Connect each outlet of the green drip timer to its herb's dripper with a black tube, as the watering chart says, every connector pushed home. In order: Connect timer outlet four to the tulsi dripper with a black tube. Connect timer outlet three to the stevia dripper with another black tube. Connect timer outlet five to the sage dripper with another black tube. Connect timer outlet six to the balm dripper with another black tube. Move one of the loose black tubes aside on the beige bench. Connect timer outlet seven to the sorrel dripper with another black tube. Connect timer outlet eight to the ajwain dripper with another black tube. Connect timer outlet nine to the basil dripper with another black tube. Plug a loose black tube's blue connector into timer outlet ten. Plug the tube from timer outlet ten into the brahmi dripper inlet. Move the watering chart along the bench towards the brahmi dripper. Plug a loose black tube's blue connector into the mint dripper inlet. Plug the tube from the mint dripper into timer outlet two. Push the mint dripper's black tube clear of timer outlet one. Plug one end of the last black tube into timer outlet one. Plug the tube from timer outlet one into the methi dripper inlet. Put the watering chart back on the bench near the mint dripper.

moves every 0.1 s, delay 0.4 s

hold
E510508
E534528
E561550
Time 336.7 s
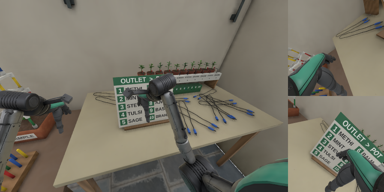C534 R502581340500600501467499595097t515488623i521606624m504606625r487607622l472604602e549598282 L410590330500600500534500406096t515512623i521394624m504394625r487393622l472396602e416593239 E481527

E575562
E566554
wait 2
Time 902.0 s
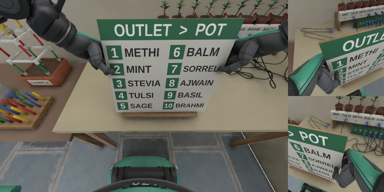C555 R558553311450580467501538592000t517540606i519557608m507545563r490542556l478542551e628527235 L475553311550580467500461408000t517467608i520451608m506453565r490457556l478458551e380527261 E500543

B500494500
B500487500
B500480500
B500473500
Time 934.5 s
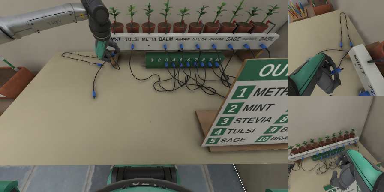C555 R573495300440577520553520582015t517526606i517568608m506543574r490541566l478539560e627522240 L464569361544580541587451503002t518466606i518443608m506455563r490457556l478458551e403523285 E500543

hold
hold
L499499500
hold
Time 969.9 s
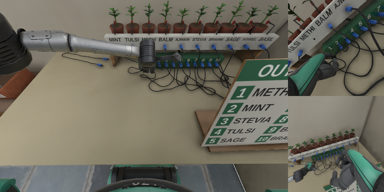C555 R573495300440577520553520582015t517526606i517568608m506543574r490541566l478539560e627522239 L506591347501600500501500400000t533422594i529390621m505460564r490462559l478463554e427520296 E500543

L506506480500500501500
L506505480
L504503482i501500500
L502499484e502495500
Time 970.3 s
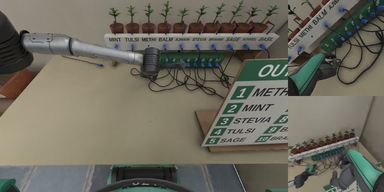C555 R573495300440577520553520582015t517526606i517568608m506543574r490541566l478539560e627522239 L509592339501600500501500400000t533422594i529390621m505460564r490462559l478463554e428520296 E500543

L500490489
L498480493
L497473495
L496471496
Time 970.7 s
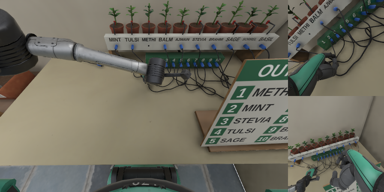C555 R573495300440577520553520582015t517526606i517568608m506543574r490541566l478539560e627522239 L511595331500600500501500400000t533422594i529390621m505460564r490462559l478463554e429521296 E500543

L497477497
Li499501501
L500497500
hold
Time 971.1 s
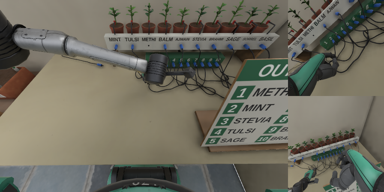C555 R573495300440577520553520582015t517526606i517568608m506543574r490541566l478539560e627522239 L510588327500600500501500400000t533422594i529390621m505460564r490462559l478463554e428516295 E500543

hold
L499506499504500500500
L499512499508500499500
L499516498509500499500
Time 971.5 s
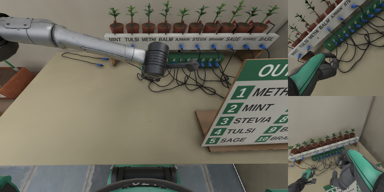C555 R573495300440577520553520582015t517526606i517568608m506543574r490541566l478539560e627522239 L510582326500600500501500400000t533422594i529390622m505460564r490462559l478463554e427513294 E500543

L499515499510500500500i500500499
L499512503512500501500
L499508506513500500500
L498506507514500500500
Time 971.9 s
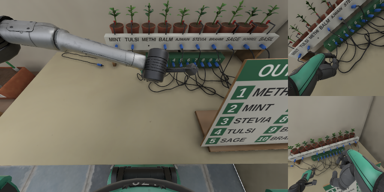C555 R573495300440577520553520582015t517526606i517568608m506543574r490541566l478539560e627522240 L510584326500600506501506400000t533422594i529391622m505460564r490462559l478463554e427514295 E500543

L498504507514500500500
L499496504512499500500
L498487500509498500500
L498482497508497500500
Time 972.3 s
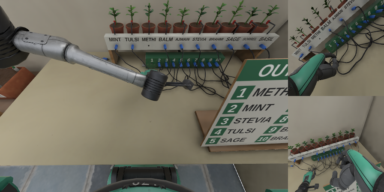C555 R573495300440577520553520582015t517526606i517568608m506543574r490541566l478539560e627522239 L509589328500598522501522402000t533422594i529391621m505460564r490462559l478463554e429516296 E500543

L497481496506497500500
L494473495499493498500
L491464493493489496500
L489459491489486494500
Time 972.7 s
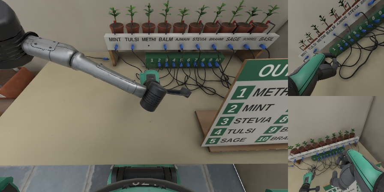C555 R573495300440577520553520582015t517526606i517568608m506543574r490541566l478539560e627522239 L508588330499592538502538408000t533422594i529391621m505460564r490462559l478463554e432517296 E500543

L489461490489487494500
L493476494493492497500
L497491498
L500499500499499500500
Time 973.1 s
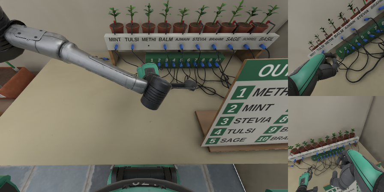C555 R573495300440577520553520582015t517526606i517568608m506543574r490541566l478539560e627522239 L506576328499592538512538408000t533422594i529391621m505460564r490462559l478463554e430512295 E500543

hold
hold
Lt499506508i498500501m500500501
Lt497528524i494501502m500499503r500500501
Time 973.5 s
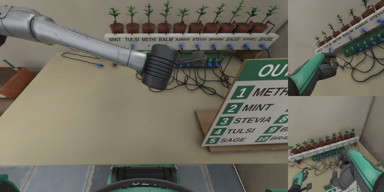C555 R573495300440577520553520582015t517526606i517568608m506543574r490541566l478539560e627522240 L503566325500596529526528407000t533422594i529391621m505460564r490462559l478463554e426509293 E500543

Lt491557531i491503502m501498507r500499503l501500501
Lt487573523i489504502m501499507r500500503l501500502
Lt485563507m501499506r500498506l501498505
Lt490540497m500498504
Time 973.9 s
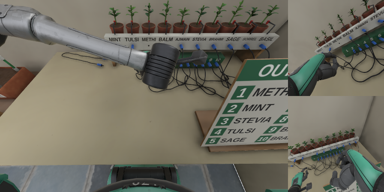C555 R573495300440577520553520582015t517526606i517568608m506543574r490541566l478539560e627522240 L503566325500596529526528408000t533425598i527390621m505460564r490462559l478463554e426509293 E500543

Lt494519496
hold
B500502500
B501510500
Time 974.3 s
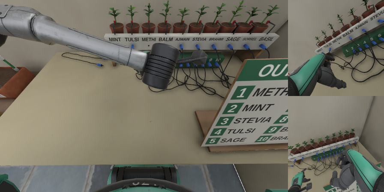C555 R573495300440577520553520582015t517526606i517568608m506543574r490541566l478539560e627522239 L503566325500596529526528407059t519500626i516393623m506458572r490461564l479462558e426509293 E500543

B502523501
R495498500500500500500 B503534501
B503535501
B502524500
